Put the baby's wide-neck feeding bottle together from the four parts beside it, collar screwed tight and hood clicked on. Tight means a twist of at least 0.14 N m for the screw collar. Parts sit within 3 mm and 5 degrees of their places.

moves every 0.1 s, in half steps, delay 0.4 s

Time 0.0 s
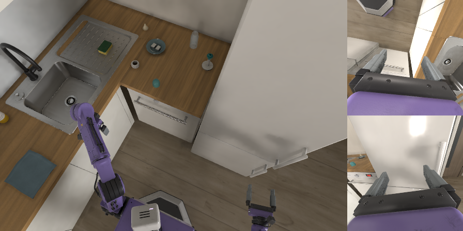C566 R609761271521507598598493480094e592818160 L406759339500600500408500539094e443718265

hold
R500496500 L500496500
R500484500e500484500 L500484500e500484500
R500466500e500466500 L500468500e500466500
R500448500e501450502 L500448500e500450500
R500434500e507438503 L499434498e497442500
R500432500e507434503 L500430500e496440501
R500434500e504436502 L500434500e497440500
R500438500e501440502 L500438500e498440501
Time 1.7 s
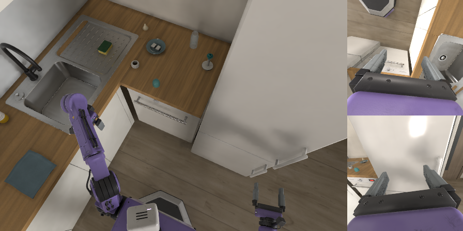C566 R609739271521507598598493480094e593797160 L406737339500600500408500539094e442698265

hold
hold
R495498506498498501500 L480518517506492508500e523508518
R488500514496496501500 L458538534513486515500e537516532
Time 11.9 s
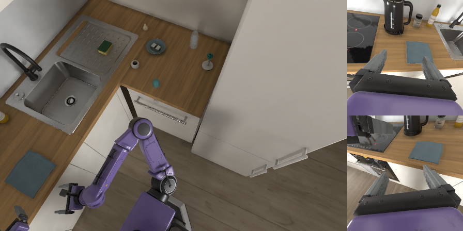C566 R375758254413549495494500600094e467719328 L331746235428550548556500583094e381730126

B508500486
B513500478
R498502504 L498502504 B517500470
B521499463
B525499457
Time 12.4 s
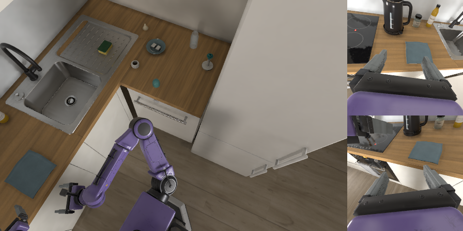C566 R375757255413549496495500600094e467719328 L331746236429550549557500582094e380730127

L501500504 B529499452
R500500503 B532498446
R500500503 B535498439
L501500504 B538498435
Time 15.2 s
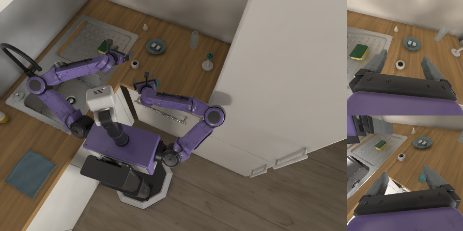C566 R462758419478549584597500525094e552719343 L435746460534550580592500461094e337730390

L494498499 B506499490
B502499493
L496498498 B500499486
B499499469
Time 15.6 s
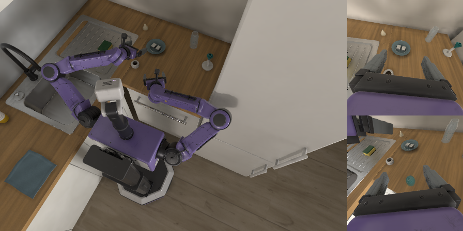C566 R475758425487549586599500516094e557719340 L452746467541550576588500452094e348730407

L504500499 B500499451
R506500498 L509500499 B500499440
R506500498 B500499434
B499499432
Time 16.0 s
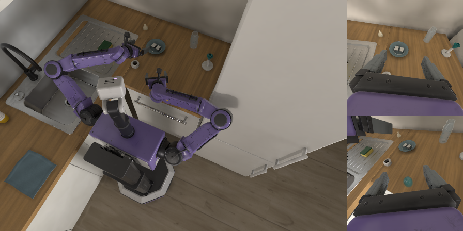C566 R478758425489549586599500513094e558719339 L455746468543550575587500450094e351730410

B499499436
L499500498 B499499445
B500499459
L498502501 B500499476
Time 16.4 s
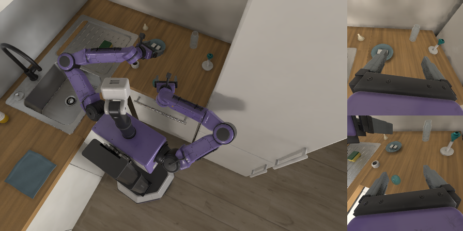C566 R495758418503549587600500497094e560719320 L480746464554550567578500437094e367730424

R497500502 L497500502
L492500503
L494498502
hold
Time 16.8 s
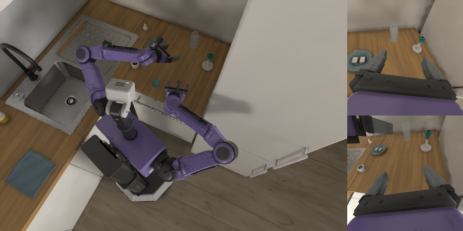C566 R511758408517549585598500481094e559719301 L504746456565550557566500425094e385730435

hold
hold
hold
R498500501
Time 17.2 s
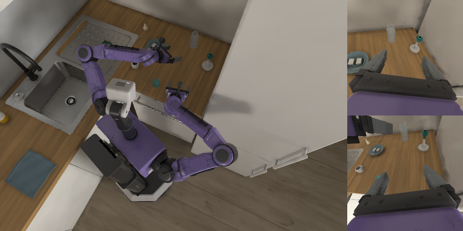C566 R511758408518549585598500479094e558719300 L505746456566550556565500424094e386730436

hold
hold
hold
L513508525500498500487 B500500500
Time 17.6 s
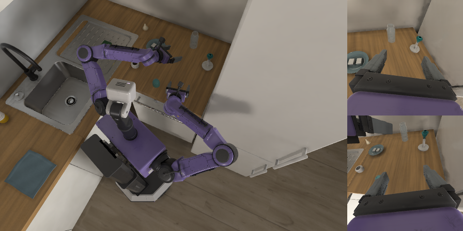C566 R512758407518549585598500479094e558719300 L505746455566550556565500424094e386730436

L527516552498496501500
L545528585497494502500
L557536609497494502500
L564540623498492504500
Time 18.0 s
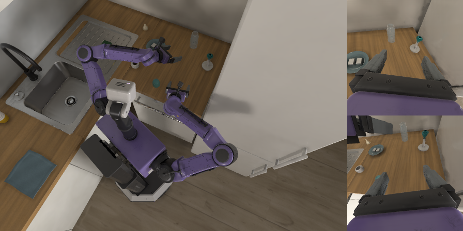C566 R512758408518549585598500479094e558719300 L505746456566550556565500424093e386730436

L566542629498492504500
L566542629498492504500
L567542631497492502500
L567542631497492502500
